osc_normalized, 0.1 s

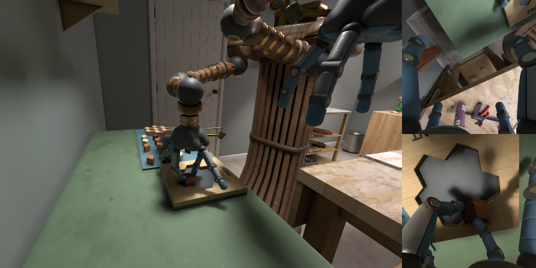R 703 158 50, -1 0 -100, 97 26 -1, 33, tips 0 -27 179, 142 0 161, 0 26 179, -144 0 159. L 633 529 334, 0 0 -100, 0 -100 0, 195, tips 0 110 179, 110 0 179, 0 -110 179, -110 0 179. Base. Camera 1018 635 377, -58 -76 -30, -80 59 4

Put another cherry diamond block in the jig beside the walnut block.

[0.001, 0.000, 0.034, 0.000, 0.000, 0.000, 0.60, 0.000, -0.009, 0.000, 0.008, 0.000, -0.004, 0.000, 0.009, 0.000, 0.000, 0.000, 0.000, 0.000, 0.000, 0.000, 0.000, 0.000, 0.000, -1.00, 0.000, 0.000, 0.000, 0.000, 0.000, 0.000, 0.000, 0.000, 0.000, 0.000, 0.000, 0.000, 0.000, 0.000, 0.000]
